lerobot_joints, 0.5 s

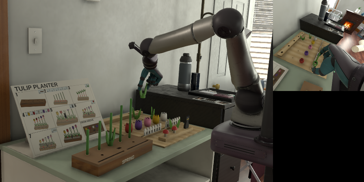R joints -82 38 -78 102 -3 55 109, 521 69 256, 37 2 -93, 3 -100 -1, 33, tips 15 13 125, 15 77 125, 6 45 62, -10 43 56, -22 42 50. Torso joints 612. Base. Camera -331 1245 495, 60 -78 -17, -79 -61 5
{"j1.pos": -81.6, "j2.pos": 38.4, "j3.pos": -78.3, "j4.pos": 101.6, "j5.pos": -2.6, "j6.pos": 54.9, "j7.pos": 108.6, "grip.pos": 35, "thumb_x.pos": 14.9, "thumb_y.pos": 13.1, "thumb_z.pos": 124.6, "index_x.pos": 14.8, "index_y.pos": 77.5, "index_z.pos": 125.2, "middle_x.pos": 6.1, "middle_y.pos": 45.2, "middle_z.pos": 62.3, "ring_x.pos": -10.0, "ring_y.pos": 42.9, "ring_z.pos": 55.7, "little_x.pos": -21.8, "little_y.pos": 41.8, "little_z.pos": 50.5, "t1.pos": 612.2, "forward.pos": 0.0, "left.pos": 0.0, "turn_left.pos": 0.0}

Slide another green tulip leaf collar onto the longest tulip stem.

{"j1.pos": -90.9, "j2.pos": 40.2, "j3.pos": -78.6, "j4.pos": 92.6, "j5.pos": -1.4, "j6.pos": 67.5, "j7.pos": 113.3, "grip.pos": 19, "thumb_x.pos": 15.2, "thumb_y.pos": 25.9, "thumb_z.pos": 123.4, "index_x.pos": 16.0, "index_y.pos": 65.9, "index_z.pos": 124.3, "middle_x.pos": 6.1, "middle_y.pos": 44.3, "middle_z.pos": 62.8, "ring_x.pos": -10.3, "ring_y.pos": 42.2, "ring_z.pos": 56.0, "little_x.pos": -21.3, "little_y.pos": 41.3, "little_z.pos": 51.3, "t1.pos": 612.2, "forward.pos": 0.0, "left.pos": 0.1, "turn_left.pos": 0.0}
